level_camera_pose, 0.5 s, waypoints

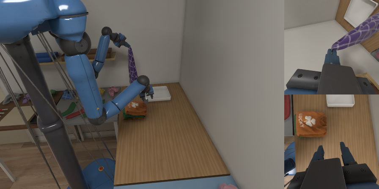R 8 628 969, 10 85 52, 97 -21 14, 50. L -130 366 1357, 60 61 53, -66 74 -11, 2. Camera 895, -2 53 85, 100 5 0
R502657492510585552597479514050 L467591589560561553434574489002

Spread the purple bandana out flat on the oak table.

R503657490510581558596478515050 L471575587566550555445583490000
